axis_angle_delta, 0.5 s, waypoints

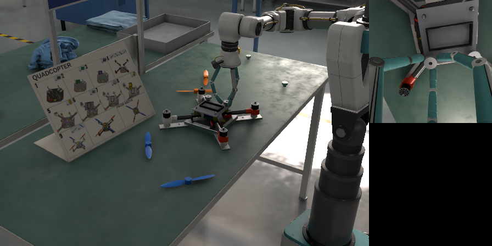R 419 143 86, 0 0 -100, 89 -46 0, 27, tips 0 -21 198, 18 9 199, -13 13 199. Base. Camera -512 1300 817, 62 -62 -49, -71 -71 0

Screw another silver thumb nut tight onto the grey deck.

position: 0.0 0.0 0.2; rotation: -0.56 0.03 0.83 0.2; gripper: 3.9; thumb: 0.0 -0.5 0.1; index: 0.4 0.4 0.0; middle: -1.0 0.0 0.0
base: 0.0 0.0 0.0
